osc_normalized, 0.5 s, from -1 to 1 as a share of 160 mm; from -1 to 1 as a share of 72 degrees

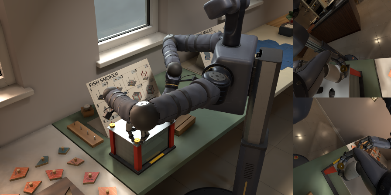R 264 109 183, 0 0 -100, -6 100 0, 17, tips 16 31 124, 24 63 125, 6 64 125, -10 42 57, -22 42 51. L 352 311 183, 0 -1 -100, 100 7 -1, 17, tips 16 -30 124, 24 -62 125, 6 -62 125, -10 -41 57, -22 -41 51. Base. Camera -74 1307 1062, 30 -79 -53, -94 -35 -1

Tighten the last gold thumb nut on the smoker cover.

[0.001, 0.003, 0.005, 0.005, 0.000, -0.664, 0.95, 0.000, 0.000, 0.000, 0.000, 0.000, 0.000, 0.000, 0.000, 0.000, -0.002, 0.008, -0.004, 0.000, 0.000, 0.000, -0.001, -0.001, -0.001, 0.002, 0.001, -0.664, 0.95, -0.007, -0.003, 0.000, 0.000, 0.000, 0.000, 0.000, 0.000, 0.000, 0.003, -0.009, -0.007, 0.000, 0.000, 0.000, 0.000, 0.000, 0.000]
